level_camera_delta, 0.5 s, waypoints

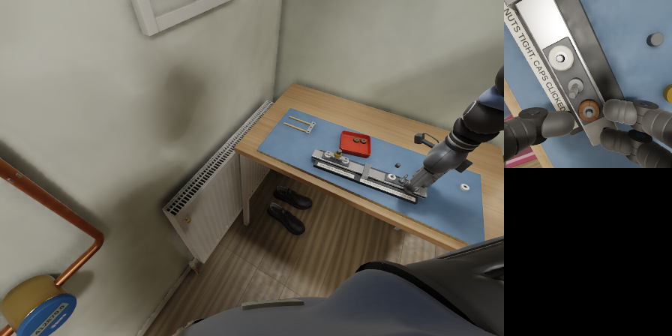R 501 550 371, 0 100 0, 84 0 55, 25, tips 0 -24 159, 15 23 161, -15 23 160. Base. Camera 607, 0 78 62, 100 -1 0

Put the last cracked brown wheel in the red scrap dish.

R500505500500500500490t500505500i500494500m500495500 B500500500
